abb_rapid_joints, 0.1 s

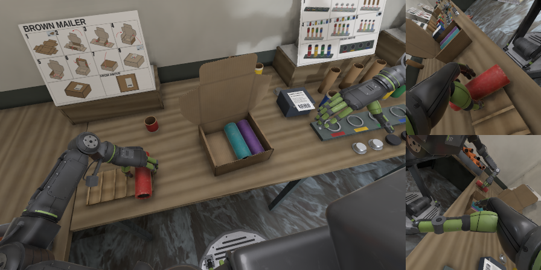R joints 69 78 -58 97 134 -90 -73, 373 -321 205, -3 20 -98, -9 98 20, 96, tips 106 -16 70, 22 113 121, 4 117 123, -13 115 119, -30 108 100. L joints 57 70 -64 88 116 -76 -80, 422 343 50, 0 0 -100, 0 100 0, 68, tips 15 -5 124, 24 -88 126, 6 -89 125, -10 -40 66, -21 -39 60. Torso joints 381. Base. Camera 82 173 686, 58 -10 -81, -21 -98 -3
T_ROB_R: MoveAbsJ [68.5,77.8,-57.8,96.5,134.0,-89.6,-73.3], vmax, fine, tool0;
T_ROB_R: g_MoveTo 96.0;
T_ROB_R: Set_thumb [106.4,-16.3,70.3];
T_ROB_R: Set_index [21.8,112.8,121.3];
T_ROB_R: Set_middle [3.9,116.9,123.2];
T_ROB_R: Set_ring [-13.3,115.3,119.1];
T_ROB_R: Set_little [-29.8,107.6,100.2];
T_ROB_L: MoveAbsJ [56.9,69.6,-63.7,88.0,115.6,-76.0,-79.9], vmax, fine, tool0;
T_ROB_L: g_MoveTo 68.2;
T_ROB_L: Set_thumb [15.2,-5.4,124.4];
T_ROB_L: Set_index [24.0,-88.4,125.5];
T_ROB_L: Set_middle [6.2,-88.8,125.4];
T_ROB_L: Set_ring [-10.0,-40.4,66.2];
T_ROB_L: Set_little [-20.9,-38.8,59.6];
Set_torso [381.5];
Set_base [0.0,0.0,0.0];

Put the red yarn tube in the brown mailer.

T_ROB_R: Set_thumb [106.1,-15.9,70.2];
T_ROB_R: Set_index [21.8,114.1,120.5];
T_ROB_R: Set_middle [3.9,116.5,123.5];
T_ROB_R: Set_little [-30.0,109.1,98.9];
T_ROB_L: MoveAbsJ [55.8,69.4,-63.8,87.6,115.4,-75.0,-80.8], vmax, fine, tool0;
T_ROB_L: g_MoveTo 68.4;
T_ROB_L: Set_thumb [15.4,-5.4,124.4];
T_ROB_L: Set_index [23.9,-88.6,125.5];
T_ROB_L: Set_middle [6.2,-89.1,125.4];
T_ROB_L: Set_ring [-10.1,-40.4,66.4];
T_ROB_L: Set_little [-20.5,-38.8,59.6];
Set_base [0.0,-0.1,0.0];
